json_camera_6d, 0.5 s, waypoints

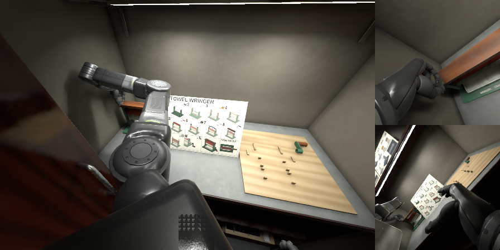R 196 312 261, -68 -53 51, 73 -47 49, 96, tips 15 -12 123, 21 106 124, 4 106 125, -13 107 122, -28 104 102. L -387 -136 730, -9 73 67, -16 66 -74, 14, tips 17 -27 125, 15 -67 126, 7 -45 62, -11 -43 56, -22 -42 51. Base. Head 63 41. Camera 589, 0 -75 -66
{"right": {"position": [0.196, 0.312, 0.261], "rotation": [0.018, -0.705, -0.709, 0.732, -0.474, 0.490], "gripper": 0.096, "thumb": [0.015, -0.012, 0.123], "index": [0.021, 0.106, 0.124], "middle": [0.004, 0.106, 0.125], "ring": [-0.013, 0.107, 0.122], "little": [-0.028, 0.104, 0.102]}, "left": {"position": [-0.387, -0.136, 0.730], "rotation": [0.983, 0.172, -0.062, -0.162, 0.658, -0.735], "gripper": 0.014, "thumb": [0.017, -0.027, 0.125], "index": [0.015, -0.067, 0.126], "middle": [0.007, -0.045, 0.062], "ring": [-0.011, -0.043, 0.056], "little": [-0.022, -0.042, 0.051]}, "base": [0.000, 0.000, 0.000], "head": [1.100, 0.720]}

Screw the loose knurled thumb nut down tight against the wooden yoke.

{"right": {"position": [0.195, 0.312, 0.261], "rotation": [0.020, -0.704, -0.710, 0.732, -0.474, 0.490], "gripper": 0.096, "thumb": [0.015, -0.012, 0.123], "index": [0.021, 0.106, 0.124], "middle": [0.004, 0.106, 0.125], "ring": [-0.013, 0.107, 0.122], "little": [-0.028, 0.104, 0.102]}, "left": {"position": [-0.388, -0.136, 0.730], "rotation": [0.985, 0.163, -0.060, -0.154, 0.657, -0.738], "gripper": 0.021, "thumb": [0.015, -0.023, 0.125], "index": [0.015, -0.072, 0.126], "middle": [0.007, -0.043, 0.070], "ring": [-0.011, -0.041, 0.062], "little": [-0.022, -0.041, 0.054]}, "base": [0.000, 0.000, 0.000], "head": [1.099, 0.720]}
